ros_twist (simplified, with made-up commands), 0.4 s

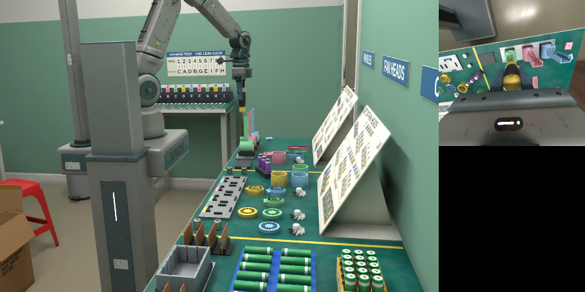R 421 -288 1056, 1 1 -100, 100 -7 1, 31. Base. Camera -1285 -548 1285, 95 20 -24, 20 -98 -4

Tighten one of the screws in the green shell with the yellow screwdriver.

twist: {linear: {x: 0.009, y: -0.004, z: 0.000}, angular: {x: -0.01, y: -0.02, z: -2.13}}
gripper: {position: 0.000}
cmd_vel: {linear: {x: 0.000, y: 0.000}, angular: {z: 0.000}}
